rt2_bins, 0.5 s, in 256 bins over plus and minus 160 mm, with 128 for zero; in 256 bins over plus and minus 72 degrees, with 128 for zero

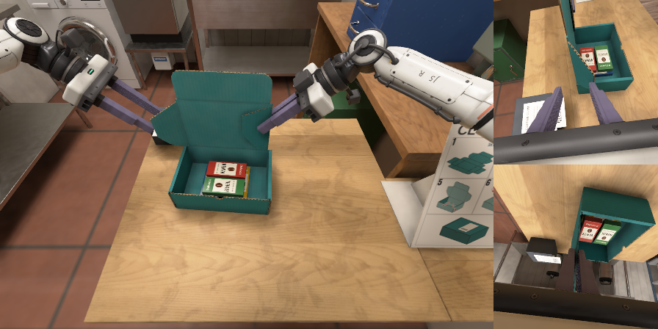R 566 -42 169, 2 70 -71, -100 4 1, 6. L 586 239 174, -2 -70 -71, -100 3 0, 52. Base. Head 0 52. Camera 145 0 546, 62 0 -78, 0 -100 0

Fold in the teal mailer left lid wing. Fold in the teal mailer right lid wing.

0 126 128 128 128 126 128 255 109 90 128 128 126 128 152 128 128 128 128 128
